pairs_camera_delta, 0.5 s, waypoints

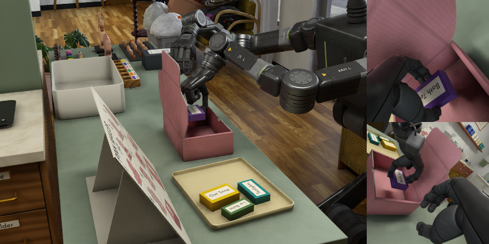R 8 -178 1609, -8 100 3, -27 1 -96, 25, tips 15 27 124, 24 66 126, 6 67 125, -10 40 67, -21 39 59. L 33 -37 1467, 7 97 25, 96 -13 24, 47, tips 14 -16 124, 23 -78 125, 6 -78 125, -11 -43 56, -22 -42 51. Base. Camera 636, -3 -92 -39

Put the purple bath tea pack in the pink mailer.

R: position x=+0 y=+0 z=-1 grip=+1 thumb thumb_x=+0 thumb_y=+0 thumb_z=+0 index index_x=+0 index_y=+0 index_z=+0 middle middle_x=+0 middle_y=+0 middle_z=+0 ring ring_x=+0 ring_y=+0 ring_z=+0 little little_x=+0 little_y=+0 little_z=+0 | L: position x=-2 y=+60 z=+38 rotation rx=+0.0 ry=-0.1 rz=+0.1 grip=-15 thumb thumb_x=+0 thumb_y=-12 thumb_z=-2 index index_x=+0 index_y=+5 index_z=-1 middle middle_x=+0 middle_y=+5 middle_z=-1 ring ring_x=+0 ring_y=+0 ring_z=+0 little little_x=+0 little_y=+0 little_z=+0 | base forward=+0 left=+0 turn_left=+0.0
